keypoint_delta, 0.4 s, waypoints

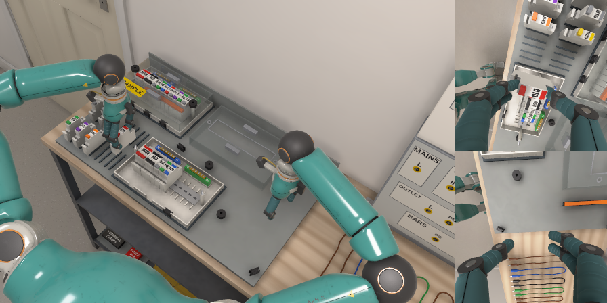R 179 939 539, 0 100 1, 60 -1 80, 55, tips 0 -37 146, 12 36 147, -12 36 147. L -236 958 762, 0 100 0, 40 1 92, 44, tips 0 29 146, 12 -25 147, -12 -39 147. Base. Camera 1126, 4 80 60, 100 -6 0

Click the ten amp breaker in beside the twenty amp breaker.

R500500500498500496503500503t500501500i500500500m500500500 L648489425494500486506500513t500487496i500521492m500500500 B500500500
